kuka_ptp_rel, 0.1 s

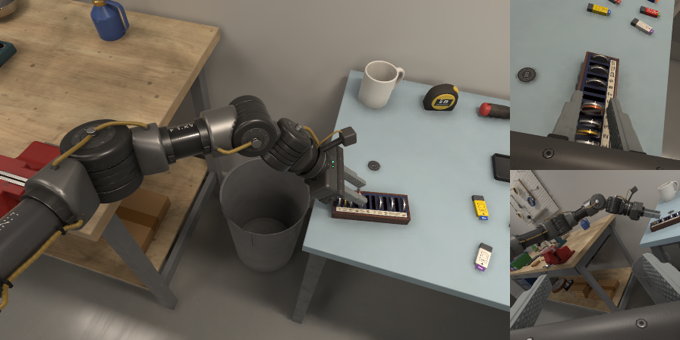R joints 34 44 -24 129 -47 12 -89, 440 -92 232, 14 99 -7, 93 -15 -34, 110. L joints 71 45 -70 62 -42 5 -113, 763 364 62, 64 -42 -64, -55 -84 0, 31. Torso joints 712. Camera 412 110 708, 24 51 -83, 89 -45 -2

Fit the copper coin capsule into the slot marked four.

L: PTP_REL {A1 -0.24, A2 0.00, A3 0.01, A4 0.11, A5 0.22, A6 -0.08, A7 -0.02}
L: GRIP(27.3)
